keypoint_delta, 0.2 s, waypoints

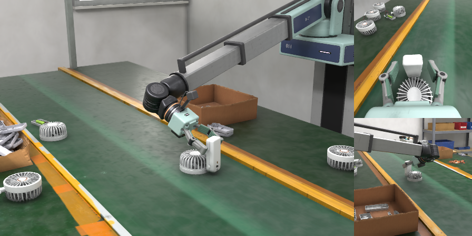R 90 473 1257, 70 48 -53, -60 1 -80, 69. Camera 558, 0 30 95, 100 1 0

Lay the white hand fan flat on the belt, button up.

R514483489478542518478542518
